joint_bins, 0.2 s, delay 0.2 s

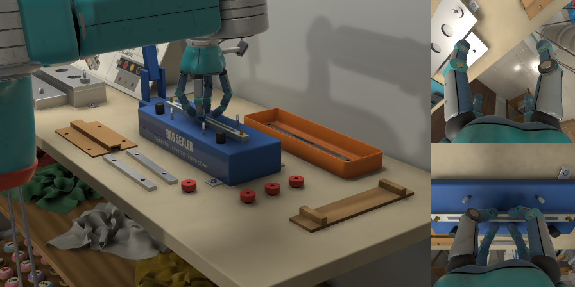R joints 90 35 -80 84 -86 83 26, 497 -92 83, -1 0 -100, -77 -64 1, 27, tips 0 -21 123, 21 0 122, 0 20 123, -20 0 123. L joints 72 91 -52 130 -73 93 -32, 339 336 191, 0 0 -100, 0 -100 0, 126, tips 0 73 123, 73 0 123, 0 -73 123, -73 0 123. Torso joints 386. Camera -275 -1090 495, 58 73 -35, 78 -63 -2

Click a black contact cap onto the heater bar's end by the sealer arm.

134 120 128 125 131 129 208 61 128 128 128 128 128 129 128 128 128 128 128 128 128 128 128 128 128 128 128 255 128 128 128 128 128 128 128 128 128 128 128 128 128
